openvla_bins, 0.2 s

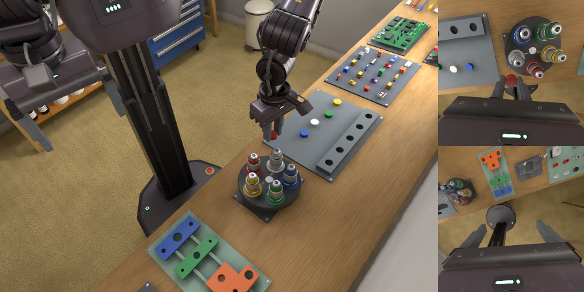R -216 -34 482, 10 64 76, -83 48 -29, 110. L 139 -33 788, 10 65 76, -82 48 -31, 25. Base. Camera 1581, -10 -64 -76

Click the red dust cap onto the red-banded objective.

128 128 128 128 128 128 255 107 136 111 128 129 129 0 128 128 128
